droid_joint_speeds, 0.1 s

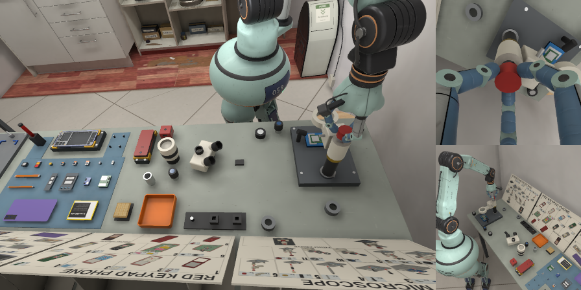R joints 25 20 105 3 48 -160, 433 -199 1037, 3 -1 -100, -69 72 -3, 26, tips 0 -20 146, 17 10 146, -20 11 146. Torso joints 311. Base. Camera 549 -637 1514, -52 34 -79, 67 73 -13

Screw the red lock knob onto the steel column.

[0.00, 0.04, 0.02, 0.00, -0.06, 0.00, 0.92, 0.000, 0.000, 0.000, 0.010, -0.002, 0.006, 0.000, 0.000, 0.000, 0.000, 0.000, 0.000, 0.00]
